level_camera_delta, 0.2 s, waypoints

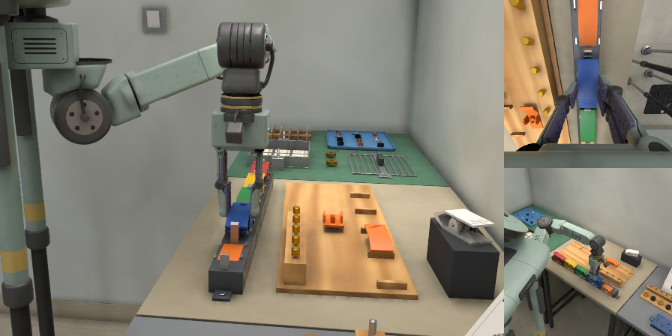R -15 272 840, -1 100 -1, -99 0 12, 33. Base. Camera 350, 0 25 97, 100 -1 0

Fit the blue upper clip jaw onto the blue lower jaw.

R500504500500500500511 B500500500
